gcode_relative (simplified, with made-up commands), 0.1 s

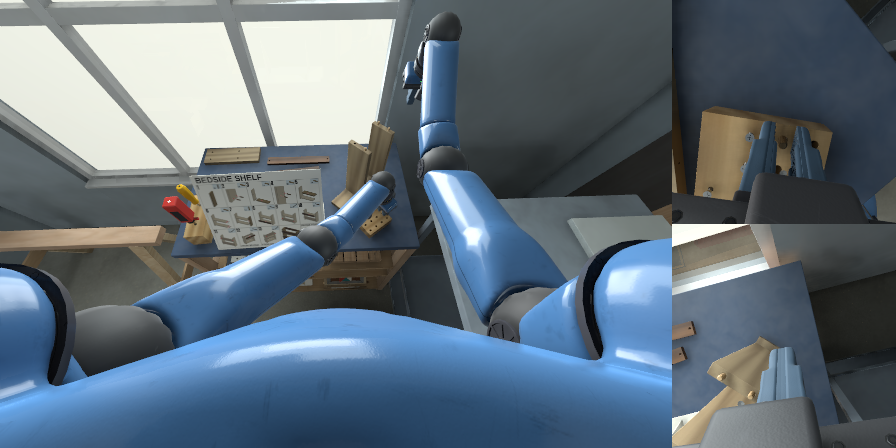R 794 -276 1220, 37 -2 -93, -6 -100 0, 0. L 561 -213 904, 15 -21 -97, -82 -58 0, 17. Base. Head -2 62. Camera 95 -3 1677, 47 -2 -88, -4 -100 0

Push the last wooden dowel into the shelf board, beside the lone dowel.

T1 G91 G1 X0.0 Y0.0 Z0.0 A0.0 B0.0 C0.0 S0.1
T2 G91 G1 X0.0 Y0.0 Z0.0 A0.0 B0.0 C0.0 S0.0
